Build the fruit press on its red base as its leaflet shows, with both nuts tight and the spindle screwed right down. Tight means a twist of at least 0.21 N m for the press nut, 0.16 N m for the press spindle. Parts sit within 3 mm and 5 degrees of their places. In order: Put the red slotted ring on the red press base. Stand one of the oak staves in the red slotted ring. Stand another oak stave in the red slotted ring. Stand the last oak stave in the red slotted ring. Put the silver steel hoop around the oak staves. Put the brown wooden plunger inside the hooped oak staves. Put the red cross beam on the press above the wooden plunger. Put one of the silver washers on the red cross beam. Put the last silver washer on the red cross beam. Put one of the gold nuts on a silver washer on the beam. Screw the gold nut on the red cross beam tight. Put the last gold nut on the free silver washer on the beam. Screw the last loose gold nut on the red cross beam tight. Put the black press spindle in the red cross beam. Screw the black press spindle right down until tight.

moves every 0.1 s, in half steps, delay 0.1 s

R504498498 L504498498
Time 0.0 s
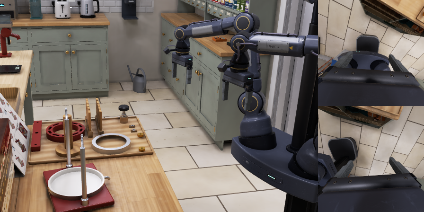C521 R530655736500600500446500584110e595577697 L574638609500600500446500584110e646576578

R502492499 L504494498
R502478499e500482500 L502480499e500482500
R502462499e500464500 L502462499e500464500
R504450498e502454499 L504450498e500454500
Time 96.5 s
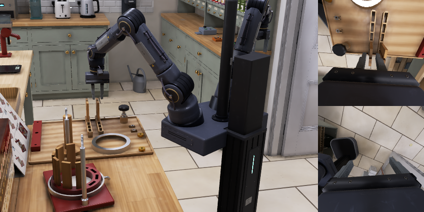C521 R642640825500600500573500569110e617563754 L429677722500600500403500477028e473576673

L500500496500500500500e495504493
L501498497
hold
L502500499
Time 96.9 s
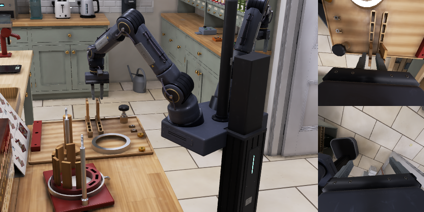C521 R642640825500600500573500569110e617563754 L429677722500600500403500477028e472576673

L501518497
L501540497
L501558497
L502564499
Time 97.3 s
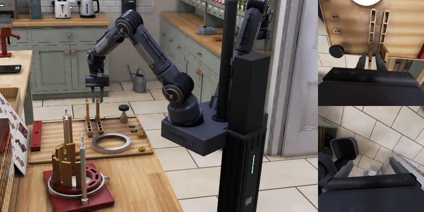C521 R642640825500600500573500569110e617563754 L429685722500600500403500477028e469579675

L501556497
L501542497
L501522497
hold
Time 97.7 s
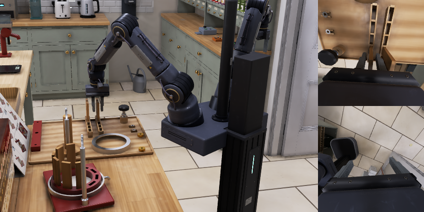C521 R642640825500600500573500569110e617563754 L429694722500600500403500477028e466582677

hold
L502500499500500500472
hold
hold
hold
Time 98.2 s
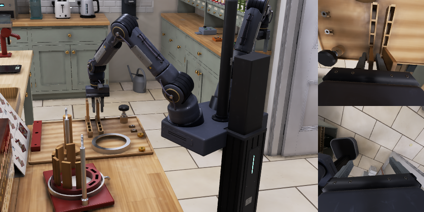C521 R642640825500600500573500569110e617563754 L429694722500600500403500477028e466582678

hold
hold
hold
hold
L499472498
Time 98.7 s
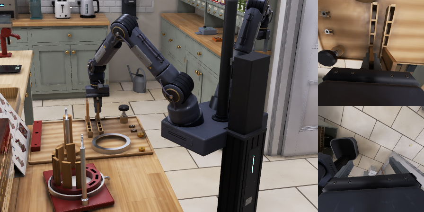C521 R642640825500600500573500569110e617563754 L429694722500600500403500477009e466582678

L500442496
L503418481500502500500
L506416461500504500500
L510438429500508500500
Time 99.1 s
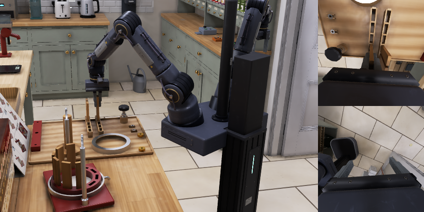C521 R642640825500600500573500569110e617563754 L429685721500600500403500477009e470578674

L512472402500512500500
L513492389500512500500
L514498386500514500500
L515498388499514498500
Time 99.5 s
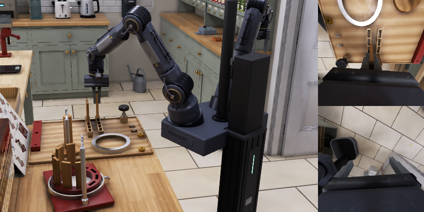C521 R642640825500600500573500569110e617563754 L431676703500600500401500484009e480571663

L515498388499516498500
L515498388500516500500
L515500388500516500500
L514500386498518501500
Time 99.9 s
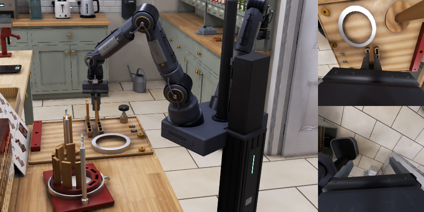C521 R642640825500600500573500569110e617563754 L434676679500600501400500495009e489568655

L514500386498518501500
L513498389500518500500
L515498388499520498500
L514498386500520500500
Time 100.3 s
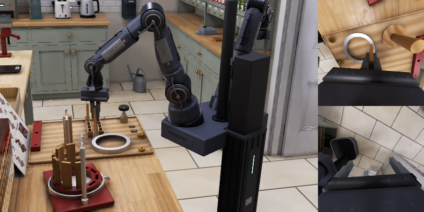C521 R642640825500600500573500569110e617563754 L436676656500600500400500508009e495566652

L515500388498518501500
L513498389498518501500
L515498388500520500500
L515500388500520500500
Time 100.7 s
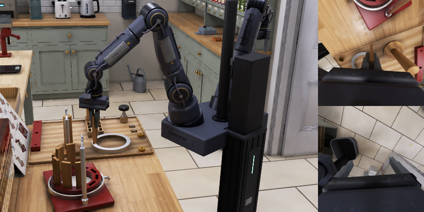C521 R642640825500600500573500569110e617563754 L439676633500600500402500521009e496566650

L513500389498518501500
L515500388497518499500e474518474
L514498391499516498500
L515498388500516500500
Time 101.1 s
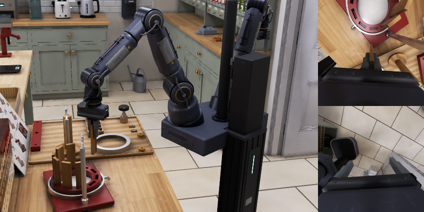C521 R642640825500600500573500569110e617563754 L442676609500600500406500534009e491569647

L514500386500516500500
L513500389498514501500
L514500391498512501500
L514502401500512500500
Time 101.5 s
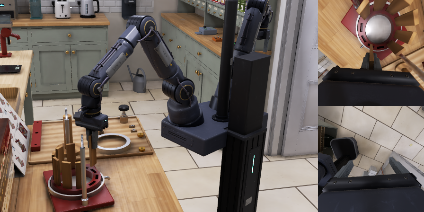C521 R642640825500600500573500569110e617562754 L444676586500600500410500544009e484576639

L511508416500510500500
L508520445
L504528472498502501500
L501520491
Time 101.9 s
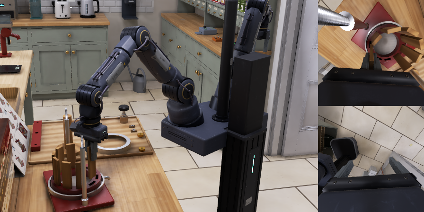C521 R642640825500600500573500569110e617562754 L446678568500600501413500550009e480584630

L502508499
hold
hold
hold
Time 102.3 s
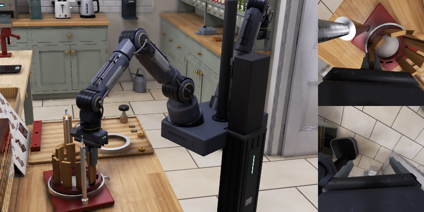C521 R642640825500600500573500569110e617562754 L447681567500600500414500550009e479586628

L500498500
L500500500
L501506502
L499510503
L499510503498500501500
L501510502
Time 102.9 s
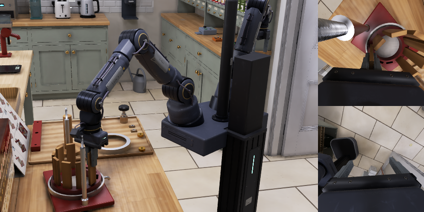C521 R642640825500600500573500569110e617562754 L446682567500600500414500550009e479586628

L501510502
L501510502
L501510502
L503512501
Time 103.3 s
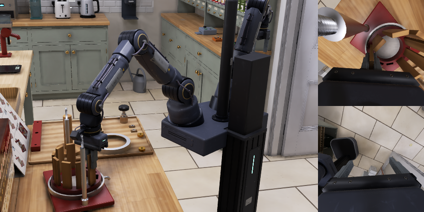C521 R642640825500600500573500569110e617562754 L446685568500600499414500550009e478587628

L502512499
L500510500
L500510500
L500510500
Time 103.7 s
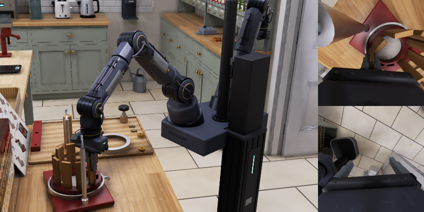C521 R642640825500600500573500569110e617562754 L446687568500600499414500550009e478588627

hold
hold
L501502502500500500515
hold
hold
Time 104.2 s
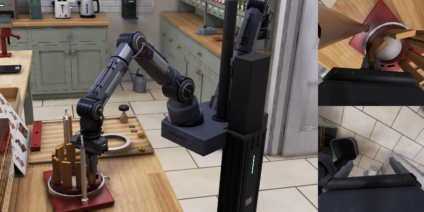C521 R642640825500600500573500569110e617562754 L446688568500600499414500550009e477588627

hold
L502494499
L502470499
L501444502
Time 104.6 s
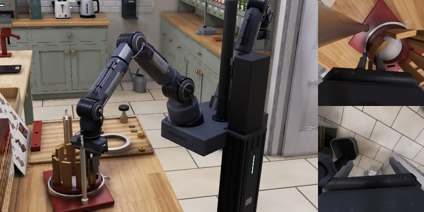C521 R642640825500600500573500569110e617562754 L446689568500600499414500550024e477588627

L497422519500498500500
L492416540500494500500
L486440573500492500500
L483472596500490500500
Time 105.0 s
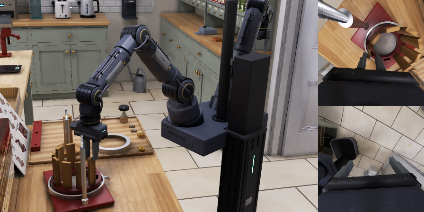C521 R642640825500600500573500569110e617562754 L446675571500600499413500549024e481581633

L479494608502488499500
L477498609502486499500
L477500609500484500500
L479500608500484500500
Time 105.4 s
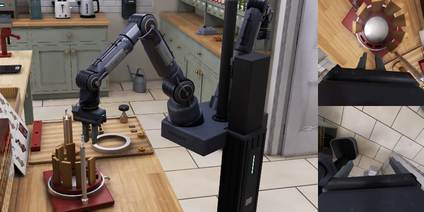C521 R642640825500600500573500569110e617562754 L441671592500600499409500541024e486573643

L478500610500484500500
L479500608502482499504
L478500610503482501500
L479500608501482502500
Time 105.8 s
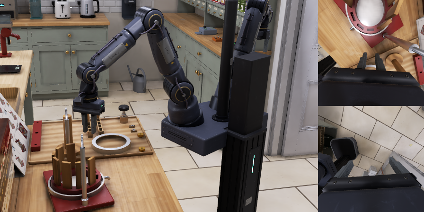C521 R642640825500600500573500569110e617562754 L437671615500600499405500530024e492568649

L479500608500482500500
L479500608502480499500
L477500609502480499500
L477500609500480500500
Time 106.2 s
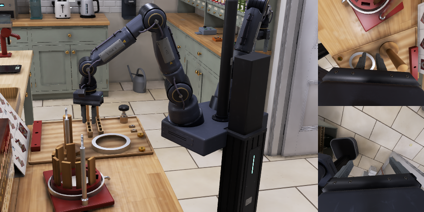C521 R642640825500600500573500569110e617562754 L433672638500600499401500517028e494567651

L479500608500482500500
L481500607503482501500
L479500608503482501500e473510509
L478500606500482500500
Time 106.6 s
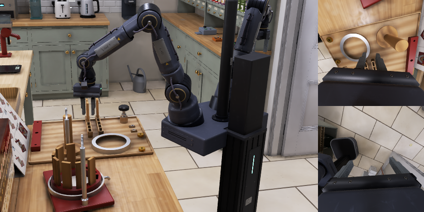C521 R642640825500600500573500569110e617562754 L428672661500600499400500503028e491567653

L478502606500482500500
L478500606501482502500
L479500608503484501500
L478500606502486499500
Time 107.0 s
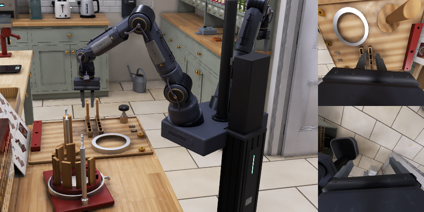C521 R642640825500600500573500569110e617563754 L423672686500600499401500489028e481571659

L479500608500486500500
L480500605501486502500
L483504596501488502500
L484510582500492500500
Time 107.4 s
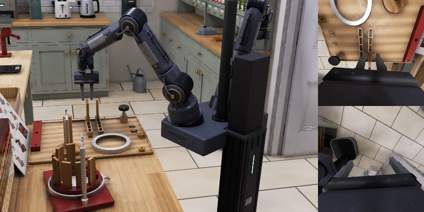C521 R642640825500600500573500569110e617563754 L419672706500600500402500480028e475575667

L489520552502496499500
L495528524503498501500
L499522507
Le493506499
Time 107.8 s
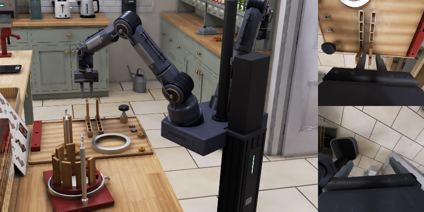C521 R642640826500600500573500569110e617563754 L416676719500600500403500476028e469579675

hold
hold
L501522497
L503546497
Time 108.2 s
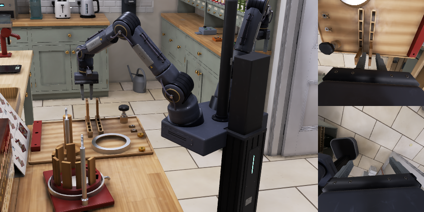C521 R642640825500600500573500569110e617563754 L416677719500600500403500476028e468580675

L503562497
L501562497
L501552497
L501538497
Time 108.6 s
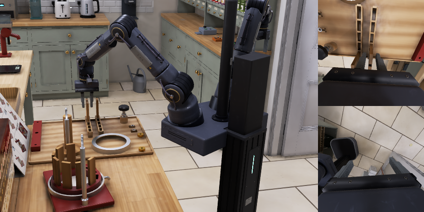C521 R642640825500600500573500569110e617563754 L417689719500600500403500476028e464584677

L501520497
hold
hold
L502498499500500500472
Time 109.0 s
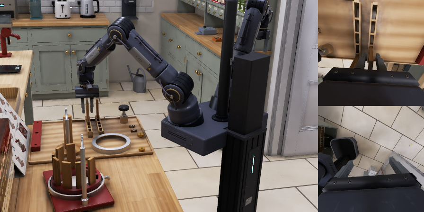C521 R642640825500600500573500569110e617563754 L417694719500600500403500476028e462586679

hold
hold
hold
hold
hold
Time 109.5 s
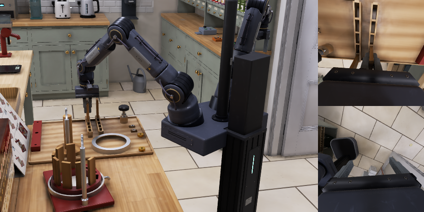C521 R642640825500600500573500569110e617563754 L417694719500600500403500476010e462586679

hold
hold
L501472497
L500442496
L503416481e532466467
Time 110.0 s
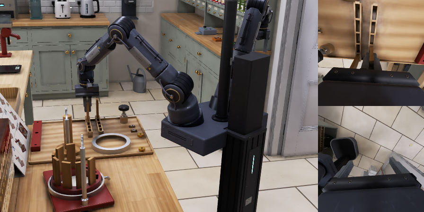C521 R642640825500600500573500569110e617563754 L417691719500600500403500476009e463585678

L510414461
L519440430500502500500
L524470406
L526490390499502498500
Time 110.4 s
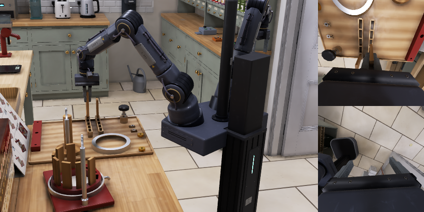C521 R642640825500600500573500569110e617563754 L419676709499600500403499477009e471577670

L526496388499502498500
L526500390500504500500
L528500389
L528498389500504500500
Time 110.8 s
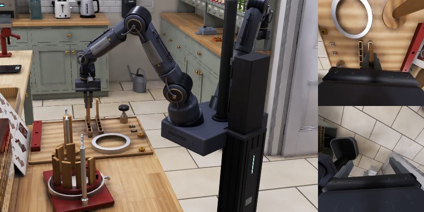C521 R642640825500600500573500569110e617563754 L424676686500600500402500479009e480572660

L526498390
L527498392499504498500
L527498392
L527498387500504500500
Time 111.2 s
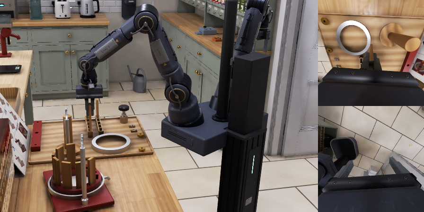C521 R642640825500600500573500569110e617563754 L430676663500600500402500481009e489568654

L527498392
L526498390498504501500
L526498390498504501500
L527500392500504500500
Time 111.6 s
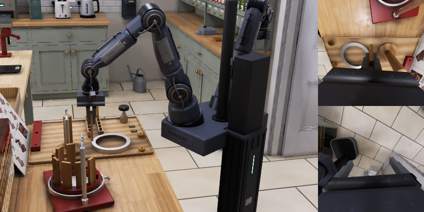C521 R642640825500600500573500569110e617563754 L435676640500600500401500484009e494567651

L527500392500504500500
L526498390
L526498390499504498500
L526498390
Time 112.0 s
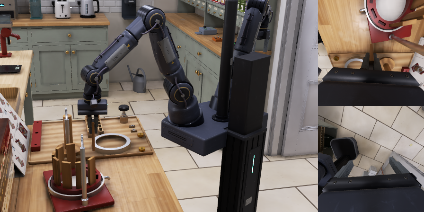C521 R642640825500600500573500569110e617563754 L440675617500600501401500486009e493568649

L526500390498504501500
L525500392e478522468
L527500392500502500500
L526502399500502500500
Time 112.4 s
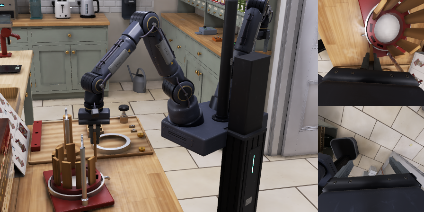C521 R642640825500600500573500569110e617563754 L445675594500600500401500488009e488572644

L520508416
L514520445
L508528471
L503520490
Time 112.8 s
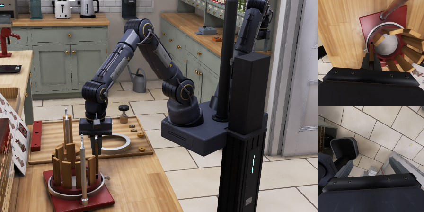C521 R642640825500600500573500569110e617563754 L449679579500600501401500489009e483578637

hold
L501500502
L501500502500502500500
hold
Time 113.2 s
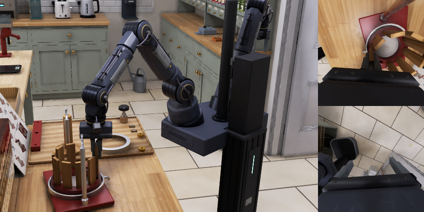C521 R642640825500600500573500569110e617563754 L449680578500600500401500489009e482579635

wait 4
L501498502
hold
hold
hold
L500502500
L500506500
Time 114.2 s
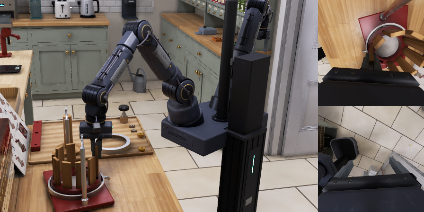C521 R642640825500600500573500569110e617563754 L449680579500600500400500490009e482579636

L501510502
L501510502497500499500
L498510501
L498510501
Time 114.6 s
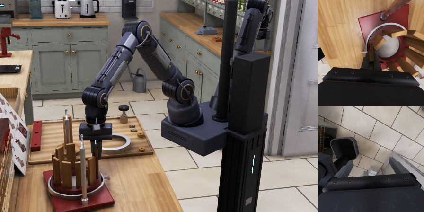C521 R642640825500600500573500569110e617563754 L449682579500600500400500490009e481580635

L501512502
L503512501
L503510501
L502510499
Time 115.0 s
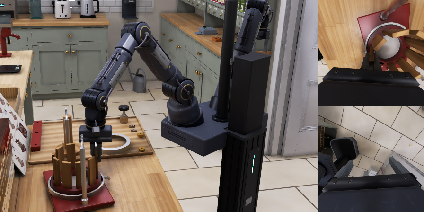C521 R642640825500600500573500569110e617563754 L449685579500600499400500490009e480581635

L502512499
L502512499
L503512501
L503508501
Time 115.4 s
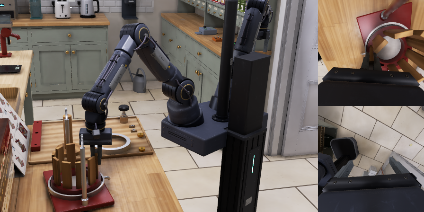C521 R642640825500600500573500569110e617563754 L449687579500600499400500490009e479582634

hold
hold
L500498500
hold
hold
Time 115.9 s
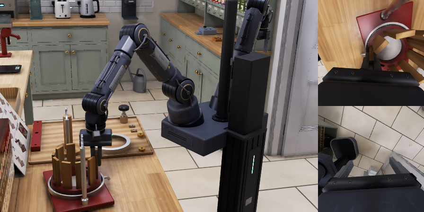C521 R642640825500600500573500569110e617563754 L449688579500600499400500490009e479582634

hold
L502500499501500502515
hold
hold
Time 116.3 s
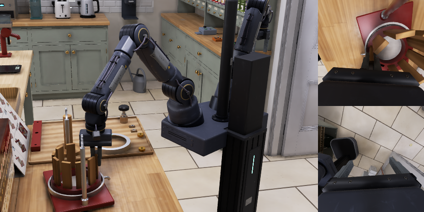C521 R642640825500600500573500569110e617563754 L449688579500600500400499490009e479582634

hold
hold
L501498502
L501488502
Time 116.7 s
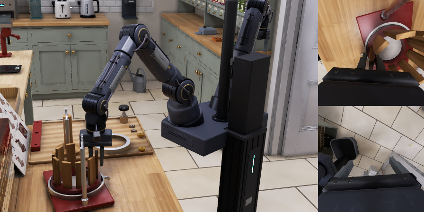C521 R642640825500600500573500569110e617563754 L449688579500600500401499490024e479582633

L503464501
L500440506
L495420524499498498500
L485424547
